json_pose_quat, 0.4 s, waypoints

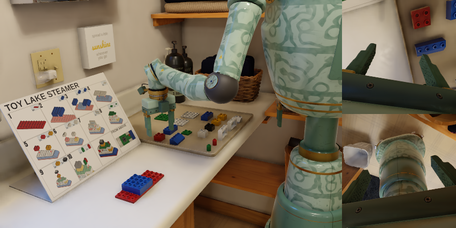R 250 -35 15, 0 0 -100, 0 -100 0, 110. L 155 514 73, 0 0 -100, 43 -90 0, 80. Base. Camera -943 589 522, 94 -10 -34, -12 -99 -5
{"right": {"position": [0.250, -0.035, 0.015], "rotation": [0.000, 1.000, 0.000, 0.000], "gripper": 0.110}, "left": {"position": [0.155, 0.514, 0.073], "rotation": [0.001, 0.975, 0.221, -0.002], "gripper": 0.080}, "base": [0.000, 0.000, 0.000]}

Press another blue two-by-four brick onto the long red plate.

{"left": {"position": [0.284, 0.464, 0.068], "rotation": [0.002, 0.893, 0.450, 0.002]}}
